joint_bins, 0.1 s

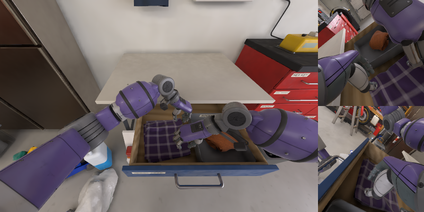R joints 75 61 -60 123 89 -57 -39, 379 -108 68, 0 7 -100, 3 100 7, 25, tips 15 27 124, 21 67 126, 4 67 125, -13 67 121. L joints 89 8 -61 78 69 -74 -32, 513 -106 68, 0 7 -100, -3 100 7, 25, tips 15 -27 124, 21 -67 125, 4 -67 125, -13 -67 121. Torso joints 343. Base. Head 0 46. Camera 191 0 499, 70 0 -72, 0 -100 0

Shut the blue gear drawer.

131 131 132 132 129 126 137 46 128 130 128 128 126 128 128 126 128 128 126 128 129 135 132 140 128 123 138 95 128 132 128 128 123 128 128 123 128 128 123 128 128 128 128 128 128 128
